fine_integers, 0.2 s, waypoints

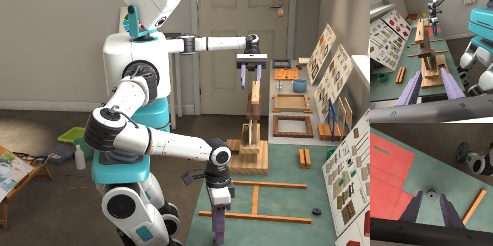R 233 -485 29, 0 0 -100, 1 100 0, 46. L 496 196 237, -24 -83 -50, -96 27 0, 50. Base. Camera 62 -1485 796, 8 92 -38, 99 -11 -4
23339,-48457,2926,140,31411,1,4579,49599,19593,23670,13203,-17489,7641,5009,0,0,0

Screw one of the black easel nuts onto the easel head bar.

23339,-48457,1326,106,31367,-12,4579,49610,19627,23602,13220,-17484,7660,4943,-2,0,7
